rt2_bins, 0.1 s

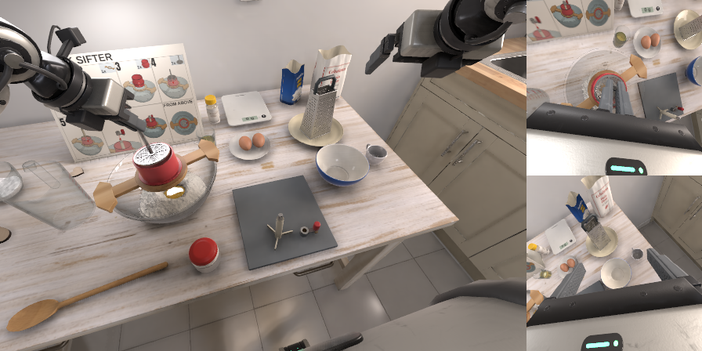R 433 -376 342, 65 -27 -71, -38 -93 0, 110. L 529 127 250, 42 -30 -86, -45 -89 10, 7. Base. Head -16 50. Camera 114 -21 518, 62 -17 -76, -27 -96 0

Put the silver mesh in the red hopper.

0 128 128 128 128 128 128 0 127 128 127 129 124 128 255 128 128 128 128 128
